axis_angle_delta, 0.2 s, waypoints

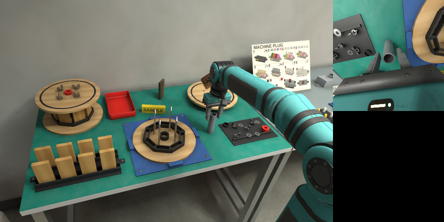R 537 -219 95, 0 0 -100, 35 94 0, 46. Camera 38 474 728, 61 -51 -60, -61 -79 5

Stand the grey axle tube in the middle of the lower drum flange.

position: 0.0 0.0 0.0; gripper: 1.0
